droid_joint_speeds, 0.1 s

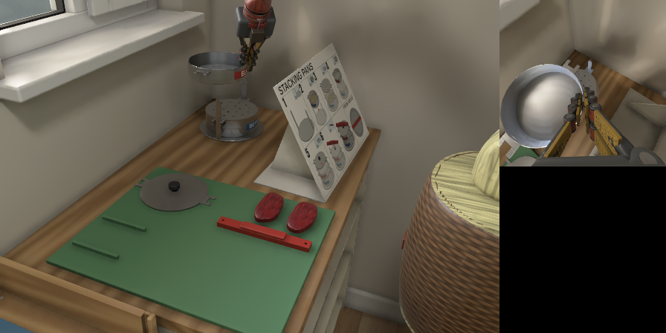R joints 6 5 48 71 140 -35 70, 727 -175 243, 38 -41 -83, -73 -68 1, 4. Torso joints 224. Base. Camera 119 877 626, 42 -75 -51, -87 -50 2

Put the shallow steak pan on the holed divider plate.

[0.35, 0.30, -0.18, -0.14, 0.18, 0.17, -0.45, 1.00, 0.000, 0.000, 0.000, 0.00]
